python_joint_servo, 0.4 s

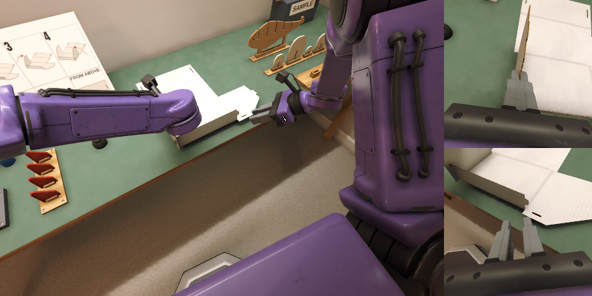R joints 140 3 -31 121 114 -74 52, 483 -309 77, 52 55 -65, 72 -69 -1, 20. L joints 117 0 61 94 50 80 85, 552 -52 113, 66 9 -75, 14 -99 0, 1. Torso joints 616. Camera 114 -29 579, 51 -23 -83, -41 -91 0
right.servo_j([2.447, 0.048, -0.542, 2.110, 1.986, -1.290, 0.900])
right.gripper.move(0.020)
left.servo_j([2.050, 0.006, 1.060, 1.647, 0.874, 1.403, 1.475])
left.gripper.move(0.001)
torso.move(0.616)

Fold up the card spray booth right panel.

right.servo_j([2.411, 0.066, -0.537, 2.146, 2.305, -1.061, 0.857])
left.servo_j([2.021, 0.040, 1.112, 1.532, 1.029, 1.396, 1.276])
left.gripper.move(0.000)
